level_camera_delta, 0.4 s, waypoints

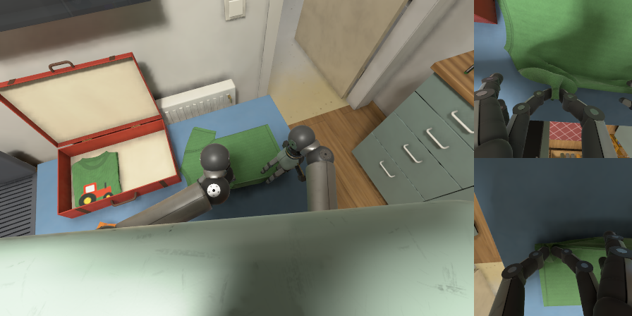R 189 767 323, 0 100 -1, -93 -1 -36, 1, tips 0 -14 146, 23 84 142, 0 4 147, -23 84 142. L -58 715 240, -1 100 3, 93 0 36, 1, tips 0 14 146, 23 -84 142, 0 -5 148, -23 -88 141. Base. Head -5 64. Camera 830, 0 90 44, 100 0 0

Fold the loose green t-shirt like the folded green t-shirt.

R504500490501500501499t500509497i500500500m500489495r500500500 L504500490501500501499t500491497i500500500m500512494r500496497 B511503500
